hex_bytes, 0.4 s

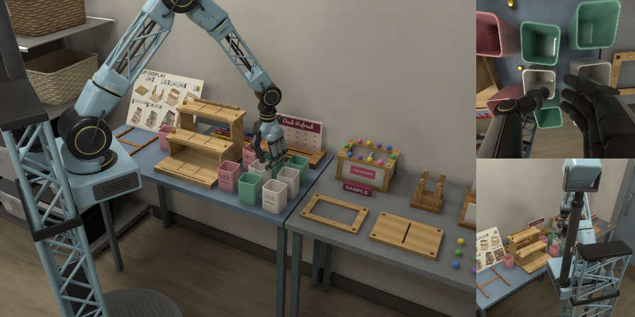R 83 880 1423, 0 100 0, 78 0 -62, 21, tips 0 -23 176, 30 22 178, 0 21 178, -30 21 178. Base. Camera 1020, -2 52 85, 100 3 0

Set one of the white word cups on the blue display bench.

7F97EF851800800800DDB80080C8008007E38008007EF7F68007ED800800800800
